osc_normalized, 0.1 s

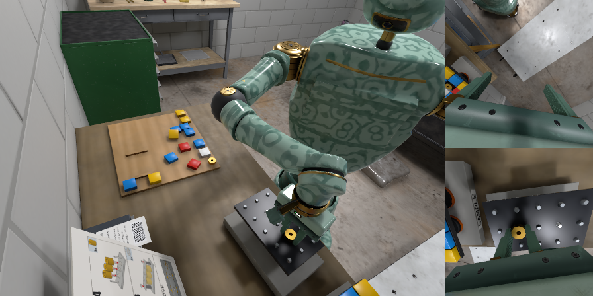R 547 -76 116, 0 1 -100, -44 -90 -1, 26. L 506 355 257, 0 0 -100, 0 100 0, 110. Base. Camera 882 -148 625, -70 -25 -67, -40 91 7

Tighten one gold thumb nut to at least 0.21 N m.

[0.003, 0.002, -0.001, -0.003, 0.006, -0.326, 1.00, 0.000, 0.000, 0.000, 0.000, 0.000, 0.000, -1.00, 0.000, 0.000, 0.000]
